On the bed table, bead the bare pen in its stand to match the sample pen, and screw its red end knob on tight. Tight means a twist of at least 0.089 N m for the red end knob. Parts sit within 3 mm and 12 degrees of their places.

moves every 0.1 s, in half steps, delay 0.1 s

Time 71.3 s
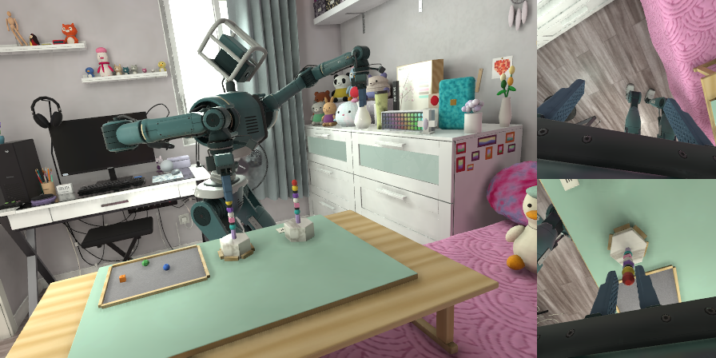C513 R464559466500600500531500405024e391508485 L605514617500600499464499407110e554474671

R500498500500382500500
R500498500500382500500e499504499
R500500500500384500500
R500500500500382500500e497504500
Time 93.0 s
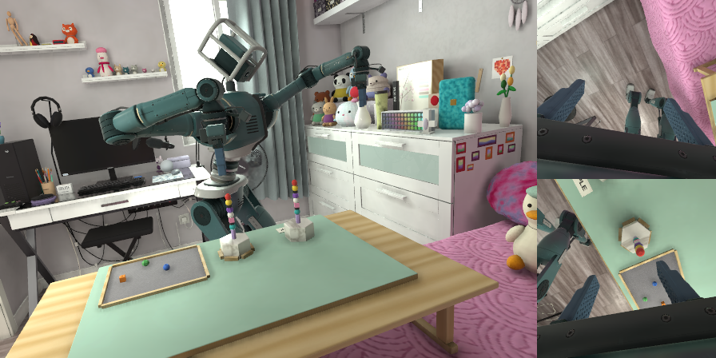C513 R462540472500600500512500401080e390503486 L605514617500600499464499407110e555475671

done
